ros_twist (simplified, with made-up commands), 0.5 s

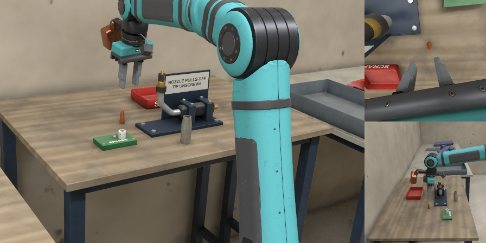R 800 -129 967, 16 -3 -99, -10 99 -4, 36. Camera -413 630 1392, 73 -58 -35, -60 -80 7

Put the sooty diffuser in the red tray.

twist: {linear: {x: -0.093, y: -0.074, z: 0.145}, angular: {x: 0.00, y: -0.54, z: -0.43}}
gripper: {position: 0.036}
